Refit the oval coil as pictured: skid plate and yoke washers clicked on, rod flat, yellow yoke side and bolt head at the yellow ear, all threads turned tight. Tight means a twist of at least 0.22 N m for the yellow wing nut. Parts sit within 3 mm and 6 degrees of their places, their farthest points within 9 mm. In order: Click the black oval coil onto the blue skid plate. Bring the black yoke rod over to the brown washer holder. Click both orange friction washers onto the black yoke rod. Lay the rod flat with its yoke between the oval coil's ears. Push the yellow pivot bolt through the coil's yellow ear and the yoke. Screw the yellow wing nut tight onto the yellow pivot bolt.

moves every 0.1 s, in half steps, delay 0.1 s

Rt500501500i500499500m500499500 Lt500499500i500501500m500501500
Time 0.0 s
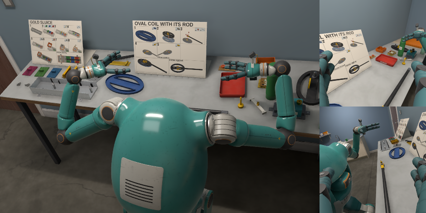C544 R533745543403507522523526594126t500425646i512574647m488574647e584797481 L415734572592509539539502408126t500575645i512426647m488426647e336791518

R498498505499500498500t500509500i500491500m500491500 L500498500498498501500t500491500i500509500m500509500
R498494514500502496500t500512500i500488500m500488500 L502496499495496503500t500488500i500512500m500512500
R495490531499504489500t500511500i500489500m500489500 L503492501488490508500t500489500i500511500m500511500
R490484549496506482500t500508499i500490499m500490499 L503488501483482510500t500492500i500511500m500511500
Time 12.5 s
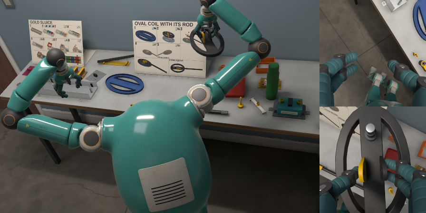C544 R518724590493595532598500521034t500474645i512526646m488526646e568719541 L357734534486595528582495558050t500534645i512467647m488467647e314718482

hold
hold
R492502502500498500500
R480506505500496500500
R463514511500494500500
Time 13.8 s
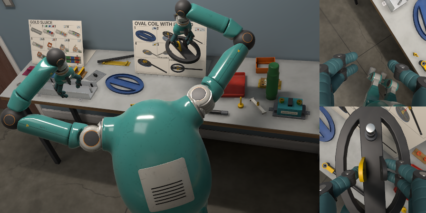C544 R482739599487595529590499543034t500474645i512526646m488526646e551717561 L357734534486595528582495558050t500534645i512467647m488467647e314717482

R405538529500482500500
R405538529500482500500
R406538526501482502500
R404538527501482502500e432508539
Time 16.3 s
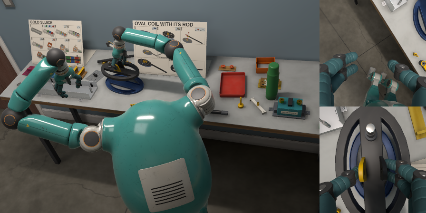C544 R396775623472595517552500585034t500474645i512526646m488526646e478734581 L357734534486595528582495558050t500534645i512467647m488467647e314718482

R503534496
R503546496e510516507
R502554495502500499500
R502554495
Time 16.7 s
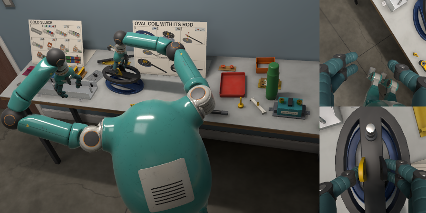C544 R396783622473595518552499585034t500474645i512526646m488526646e480737582 L357734534486595528582495558050t500534645i512467647m488467647e314717482

R503554496
R500538500
R500526500
R499518498
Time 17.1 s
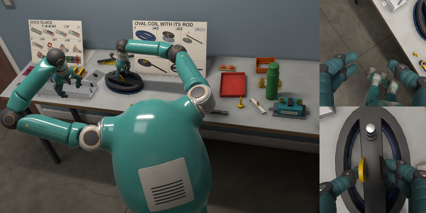C544 R396793622473595518552498585034t500474645i512526646m488526646e481743583 L357734534486595528582495558050t500534645i512467647m488467647e314717482

R500514500
R500512500
R502510499
R501508497
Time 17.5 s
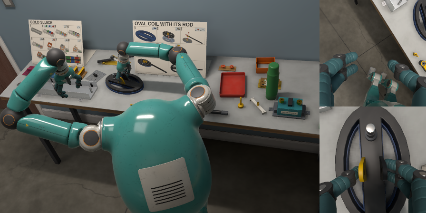C544 R396797622473595518552499585034t500474645i512526646m488526646e482744583 L357734534486595528582495558050t500534645i512467647m488467647e314717482

hold
R500504500t500530487i500474490m500474490
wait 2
R500508500
R500514500
R500520500
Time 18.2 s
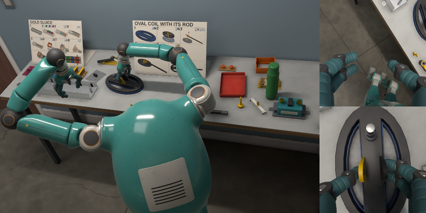C544 R396797622473594518552498585034t500475645i512526646m488526646e482745583 L357734534486595528582495558050t500534645i512467647m488467647e314717482

R500528500
R502532499
R502534499t500531486i500475491m500475491
R500534500
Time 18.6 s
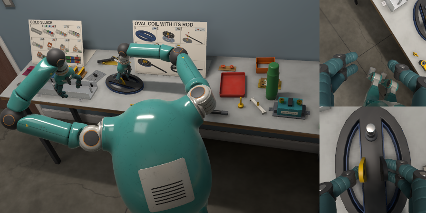C544 R396798622472594519552498585034t500475644i512526646m488526646e482745583 L358734533486595528582495558050t500534645i512467647m488467647e314717481

hold
hold
R503524501
R503512501
R501496502
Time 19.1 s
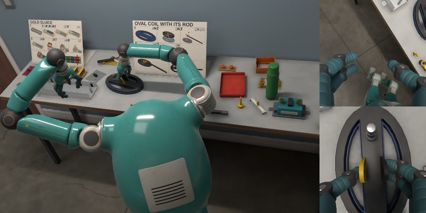C544 R396798621472594519552498585034t500476644i512527646m488527646e482745583 L357734533486595528581495558050t500534645i512467647m488467647e314717481

R501478502e497480499
R500468500
R502466499
R500478500
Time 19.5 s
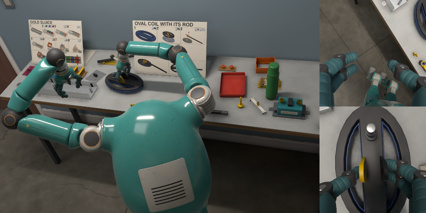C544 R396793622473595518552498585034t500475644i512527646m488527646e482742583 L357734534486595528581495558050t500534645i512467647m488467647e314718482

hold
hold
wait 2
R501488497
R501478497
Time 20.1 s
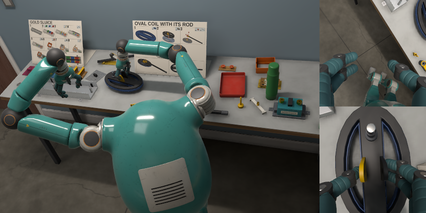C544 R396792622473595518552498585034t500475644i512527646m488527646e481741583 L357734534486595528582495558050t500534645i512467647m488467647e314718482

R497466493500494500500
R492464484500488500500
R486478471502476499500
R484496461502468499500
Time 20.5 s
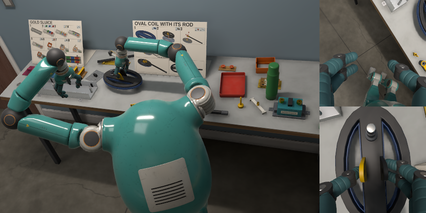C544 R395786619472595516546498589034t500475644i512527646m488527646e481739583 L357734534486595528582495558050t500534645i512467647m488467647e314718482

R482508457500466500500
R481508456500464500500
R479508455500464500500
R480510457500464500500
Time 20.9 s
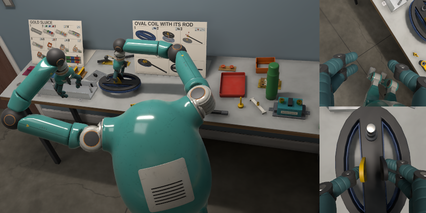C544 R391788610469595509521497598034t500475644i512527646m488527646e481741583 L357734534486595528582495558050t500534645i512467647m488467647e314718482

R483514459499466498500e492508497
R486514465500472500500e488502499
R488516475500480500500
R493520486500488500500
